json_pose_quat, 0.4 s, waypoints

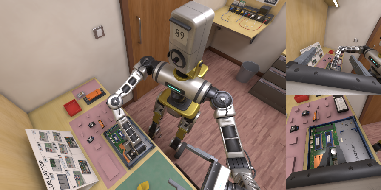R 389 -153 38, -14 -69 -70, -98 20 0, 19. L 453 205 530, 5 -100 -7, -100 -4 -3, 110. Base. Camera 596 182 1020, -46 -38 -80, -61 79 -3
{"right": {"position": [0.389, -0.153, 0.038], "rotation": [0.298, 0.584, -0.715, 0.243], "gripper": 0.019}, "left": {"position": [0.453, 0.205, 0.530], "rotation": [0.463, 0.520, -0.514, 0.501], "gripper": 0.110}, "base": [0.000, 0.000, 0.000]}

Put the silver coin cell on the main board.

{"right": {"position": [0.391, -0.152, 0.028], "gripper": 0.017}}
